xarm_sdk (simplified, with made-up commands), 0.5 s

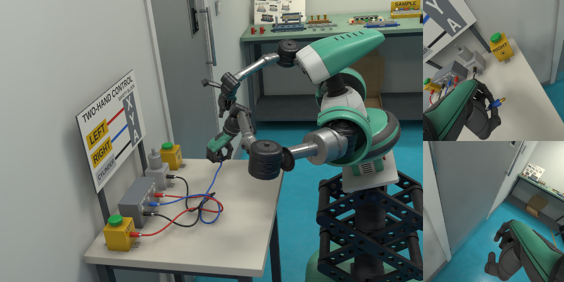R 586 -209 97, 25 5 -97, 18 -98 0, 14, tips 17 27 107, 17 68 108, 7 43 74, -10 40 66, -21 39 60. L 513 126 52, -6 -5 -100, -96 -28 8, 1, tips 19 -35 106, 18 -58 108, 6 -45 63, -10 -42 56, -22 -41 51. Base. Camera 84 1609 892, 26 -86 -43, -96 -24 -12
right.set_servo_cartesian([586.3, -209.2, 97.4, -179.8, -14.8, 10.3])
right.set_gripper_position(121)
right.move_thumb(16.7, 26.8, 106.6)
right.move_index(17.1, 67.5, 108.1)
right.move_middle(6.6, 43.4, 74.4)
right.move_ring(-10.3, 39.8, 66.0)
right.move_little(-21.3, 39.1, 59.5)
left.set_servo_cartesian([513.1, 125.7, 52.1, 175.6, -1.8, -73.6])
left.set_gripper_position(11)
left.move_thumb(18.7, -35.4, 105.9)
left.move_index(18.4, -58.0, 108.1)
left.move_middle(6.3, -45.3, 62.6)
left.move_ring(-9.9, -42.2, 56.0)
left.move_little(-21.6, -41.3, 50.7)
base.move(0.0, 0.0, 0.0)

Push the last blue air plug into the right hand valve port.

right.set_servo_cartesian([586.3, -209.4, 98.1, -179.8, -14.8, 10.3])
right.set_gripper_position(122)
right.move_thumb(16.7, 26.7, 106.6)
right.move_index(16.7, 67.4, 108.0)
right.move_middle(6.6, 43.4, 74.6)
right.move_ring(-10.4, 40.1, 65.5)
right.move_little(-21.5, 39.1, 58.8)
left.set_servo_cartesian([525.8, 79.5, 55.8, 172.7, -3.8, -51.7])
left.set_gripper_position(0)
left.move_thumb(21.6, -60.6, 88.5)
left.move_index(24.1, -32.3, 87.7)
left.move_middle(6.3, -44.4, 63.0)
left.move_ring(-10.0, -42.4, 56.0)
left.move_little(-20.9, -40.4, 51.3)
base.move(0.2, 0.0, 0.0)
